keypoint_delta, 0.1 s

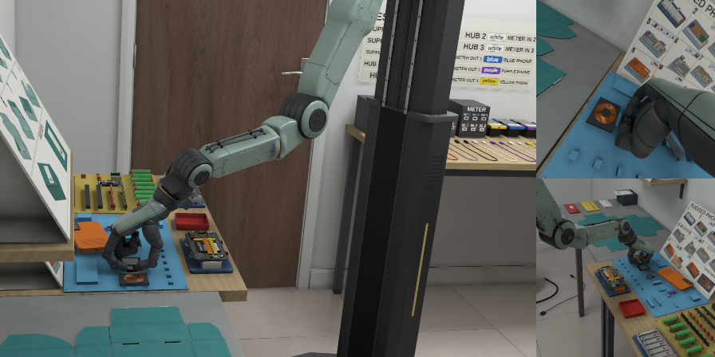R -238 701 1533, 3 99 -12, -99 1 -15, 8, tips 23 37 129, 25 74 131, 8 54 76, -13 52 68. Camera 705, 3 29 96, 100 -9 0

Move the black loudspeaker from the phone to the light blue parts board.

R501502501495500498504500500t499500500i500501500m500500500r500500500
